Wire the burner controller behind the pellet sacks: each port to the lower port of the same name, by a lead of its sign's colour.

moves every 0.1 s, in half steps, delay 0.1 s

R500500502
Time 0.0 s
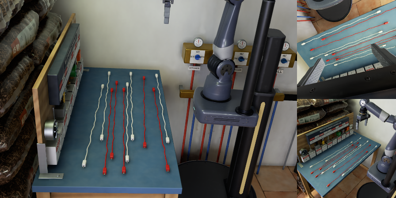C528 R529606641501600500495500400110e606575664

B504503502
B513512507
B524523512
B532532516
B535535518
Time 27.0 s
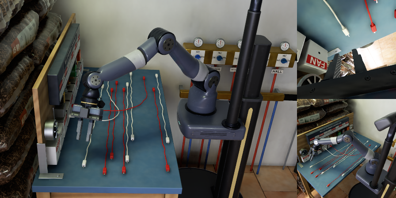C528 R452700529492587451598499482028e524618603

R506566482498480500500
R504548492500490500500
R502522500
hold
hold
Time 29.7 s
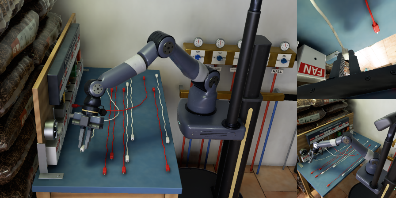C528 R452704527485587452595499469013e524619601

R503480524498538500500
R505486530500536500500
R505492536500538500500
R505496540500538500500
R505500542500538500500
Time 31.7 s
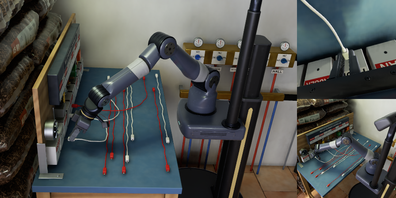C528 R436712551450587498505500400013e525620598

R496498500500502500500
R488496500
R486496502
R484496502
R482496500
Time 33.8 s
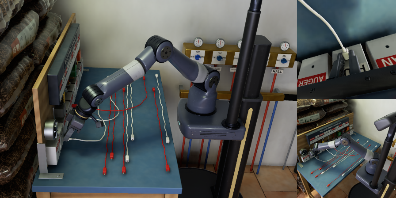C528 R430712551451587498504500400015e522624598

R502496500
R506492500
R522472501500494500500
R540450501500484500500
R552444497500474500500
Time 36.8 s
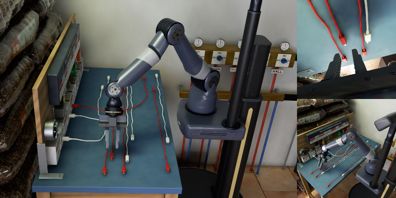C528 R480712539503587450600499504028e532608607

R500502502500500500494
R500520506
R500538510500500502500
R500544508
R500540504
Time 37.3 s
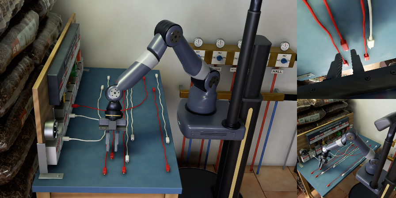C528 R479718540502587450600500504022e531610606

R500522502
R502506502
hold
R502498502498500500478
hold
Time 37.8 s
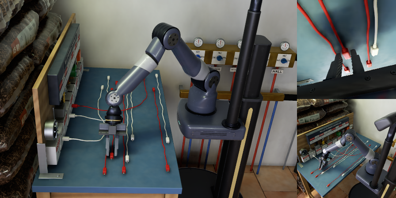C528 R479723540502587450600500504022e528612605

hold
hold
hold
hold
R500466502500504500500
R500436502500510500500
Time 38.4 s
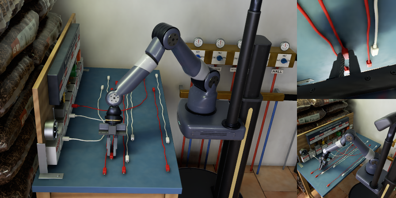C528 R479722540502586450600499503013e528613605

R498426504500520500500
R496432506500530500500
R494444508500534500500
R492454510500536500500
R488466516500536500500
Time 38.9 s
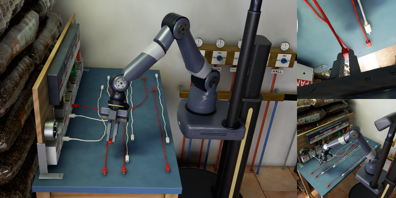C528 R478705541490587451598500479013e538603610

R487472522500536500500
R483478528500534500500
R481484534500534500500
R477490543500536500500
R473494549500536500500
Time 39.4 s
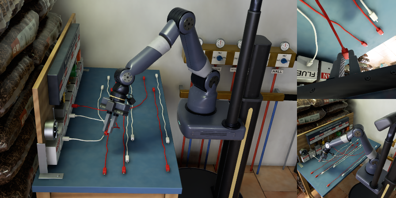C528 R473699548474587457585499447013e543598613

R471498551500536502500
R469498551500536502500
R469500551500536500500
R469502549500536500500
R467504549500536500500
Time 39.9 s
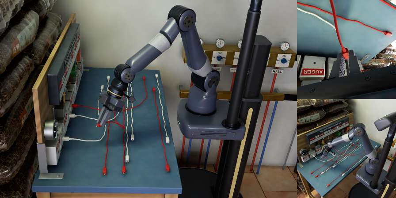C528 R464699562461587469562500422013e544596617

R465504547500536500500
R461508541500536500500
R459514535500536500500
R455518527500536500500
R448522519500536500500
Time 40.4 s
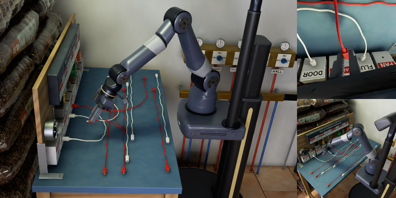C528 R453702572453587484533500405013e540598617

R438530509500536502500
R432536506500532502500
R438532503500522500500
R450522501498512500500
R474510501
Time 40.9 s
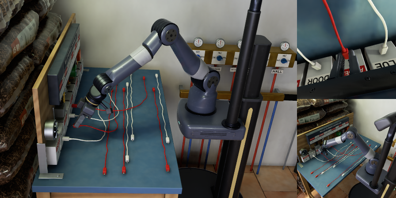C528 R436710574451587497506500400013e527610611

R494502502500502502500
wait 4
R502496502
hold
hold
hold
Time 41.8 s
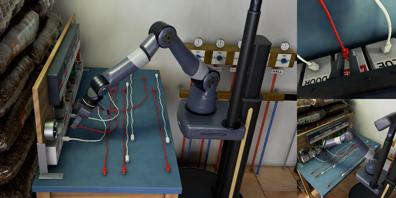C528 R434711574450586498504500400013e525613610

R496498502
R490498502500500498500
R486500502
R486498502
R488496502
R488496502500500504500
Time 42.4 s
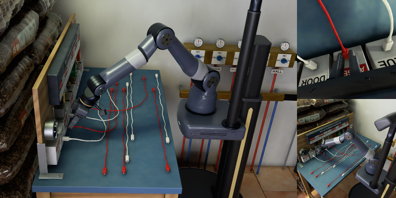C528 R431712574451587498504500400013e523615610

R482494500
R478494501498498506500
R474494501498498508500
R474494501498500508500
R476494501498500508500
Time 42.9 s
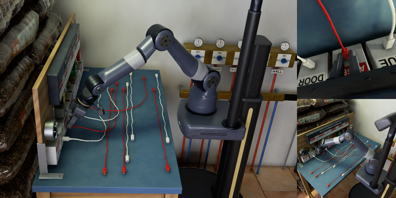C528 R429712574451587498505501400013e522616610

hold
R486496500498498506500
R494496500498498504500
R500496502498500502500
R504496502
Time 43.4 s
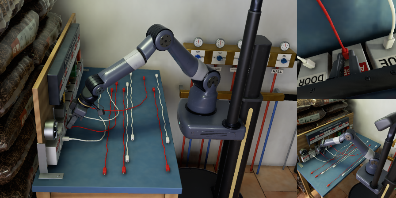C528 R429712574451587498504500400013e522616610

R504496502500500500500
hold
hold
R504498504500500502515
hold
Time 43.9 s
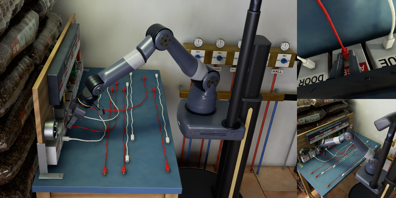C528 R429712574451587498504500400013e522615610

R502496502
hold
R504494502
R520472508500502500500
R536446519500506500500
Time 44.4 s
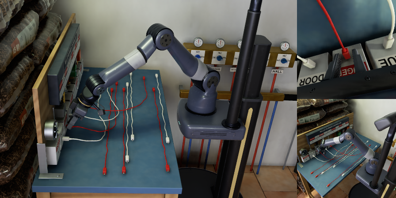C528 R430711574450587498504500400028e523615610

R549436541500516500500
R553444563500526500500
R552460587500532500500
R546476599500534498500
R543488607500534498500
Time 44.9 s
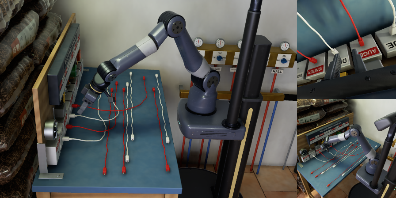C528 R442698587450586507487500401028e535602617

R541492607500534500500
R539496605500534500500
R539496607500534500500
R539498607500534500500
R539498605500534498500
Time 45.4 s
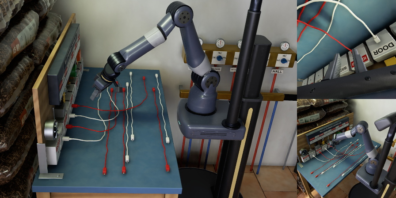C528 R453696617455587522455500410028e543594628

R537498605502534498500
R537500607502534500500
R539500605502534500500
R539500607500534500500
R539500605500534500500
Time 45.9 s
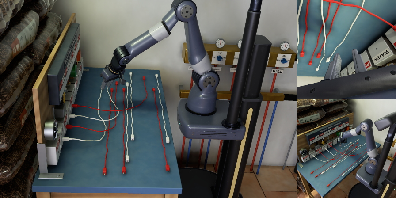C528 R463696645465587535429500429028e548590636

R539502605500534500500
R539502605502534500500
R536502603502532500500
R536504601500532500500
R538506603500534500500
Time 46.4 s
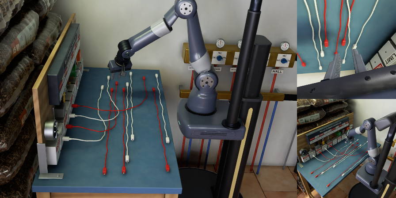C528 R473696674478587544411500455028e550589645

R538508601500534500500
R538516601502532498500
R536532595502532498500
R530548583500528500500
R521558558500520500500
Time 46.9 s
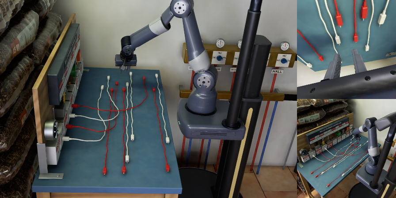C528 R483701702494587549401501485028e546592655

R513558534502512500500
R504534514
hold
hold
hold
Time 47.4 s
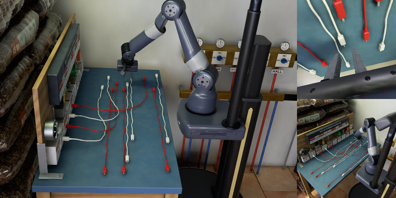C528 R486712711499587550400501495028e539597661

hold
R500500498
hold
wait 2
R506522498498500502494
R510544496
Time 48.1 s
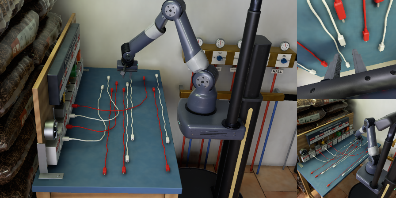C528 R486712711498587550400501495028e539597661

R508548496
R504540498
R500524500
hold
hold
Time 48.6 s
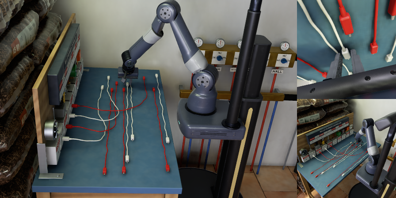C528 R487723710498587549400500495022e533601663

R502498500500500500478
hold
hold
hold
hold
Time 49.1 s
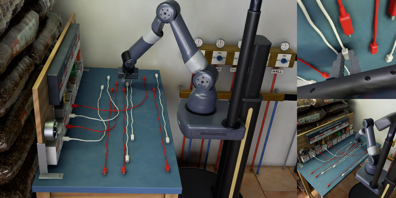C528 R487722710498587549400500495013e533601663

hold
R500468498500498500500
R498436496500492500500
R498422492500480500500
R494426486500470500500
R487442476500466500500
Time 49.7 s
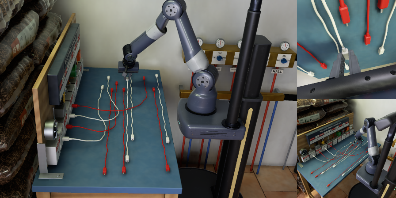C528 R487711709494587549401500488013e541595660

R481458464500466500500
R475470453500464500500
R473480443500464500500
R468488435500464500500
R464490429500464500500
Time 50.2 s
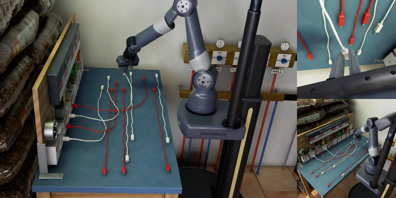C528 R481700698478587544410500456013e551590654

R462492425500464500500
R462496425500464500500
R462500425498464500500
R460500423498464500500
R460500423498464500500
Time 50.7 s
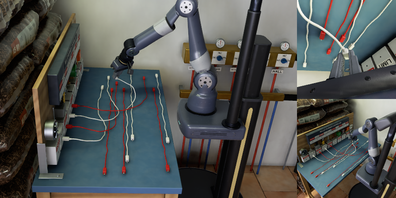C528 R470699678465587534431501428013e552589648

R460502425500464500500
R458506427500464500500
R456508427498462500500
R454508431498462502500
R455510439500464502500
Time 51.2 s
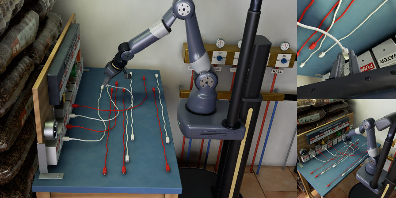C528 R459700657456587520460500408013e547591644

R449516449500464500500
R445522461498464500500
R433530476498464500500
R426536488500468500500
R432534496500478500500
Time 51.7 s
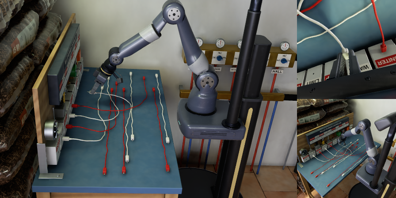C528 R443706644451587503493500400013e535597643

R448526497500488502500
R474512501
hold
R502496502
hold
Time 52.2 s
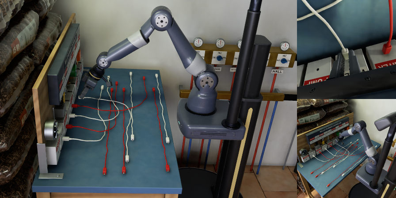C528 R432712643451587498504500400013e525605644

R502498500
hold
R500498500
R496498502500498500500
R490496502
R486496500
R484498500
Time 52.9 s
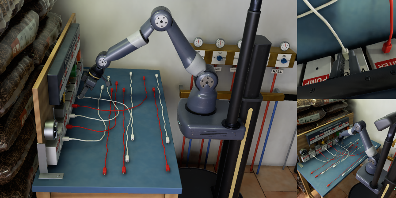C528 R430711643451587497505500400013e524605644

R482496500
R480496500500500502500
R478496501500500506500
R476496501
R476496501500500508500
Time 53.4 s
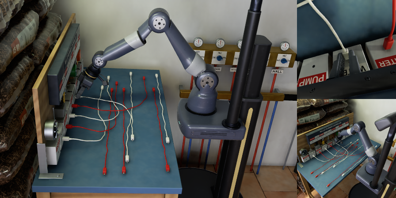C528 R427711643452587497505500400013e522607644

R474496501
hold
R480496500
R488498500500502504500
R496498502500502502500
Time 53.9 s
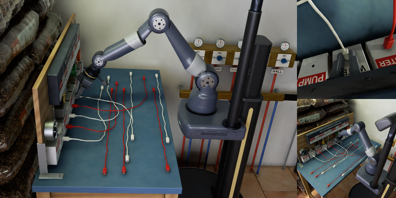C528 R426711643451587497505500400013e521608644

R500498502
R502498502
R502498502500500500500
hold
hold
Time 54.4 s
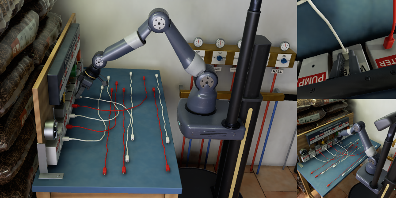C528 R426711643451587498504500400013e522607644

R502500502500500500515
hold
hold
R502498500
R506494500
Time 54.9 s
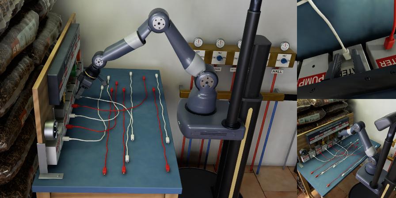C528 R427712643452587498505500400028e522607644

R520472496500498502500
R538448489500494502500
R553436473500482500500
R563442456500472498500
R563458438500466500500
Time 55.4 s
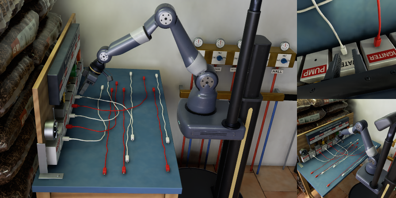C528 R434702640451587494511500401028e531600643

R558474427500464500500
R554486419500464498500
R554490413498464498500
R552492411498464500500
R552494411500462500500
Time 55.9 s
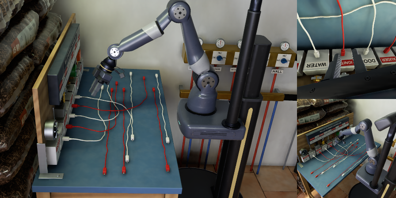C528 R449695620456587479543500410028e543593639

R552498409500462500500
R550500409498464500500
R552500407498464500500
R552500409498464500500
R552500407500464500500
